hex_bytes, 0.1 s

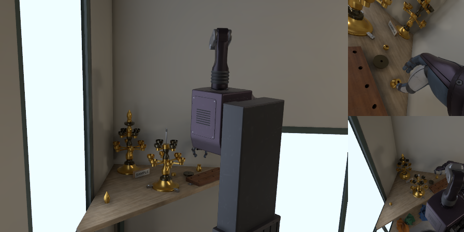R 157 607 1925, 0 100 -1, -96 0 29, 37, tips 13 14 104, 20 64 105, 5 64 105, -8 34 56, -18 33 50. Base. Camera 704, 0 20 98, 100 -2 0

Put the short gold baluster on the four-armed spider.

7F67F98478008008008A1800800800800800800800800800800800800800800800800800800
